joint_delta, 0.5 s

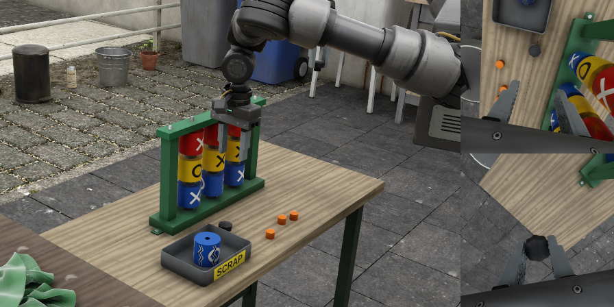R joints 134 31 -125 123 -62 26 -134, 445 -233 328, 0 0 -100, 75 66 0, 29. L joints 110 25 -121 103 -65 13 59, 525 207 203, 0 1 -100, 96 -30 0, 50. Torso joints 726. Base. Camera 56 1536 783, 31 -87 -38, -93 -36 6

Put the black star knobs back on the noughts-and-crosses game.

R504500501499498505499489 L377514435451589394442500 T497 B500500500
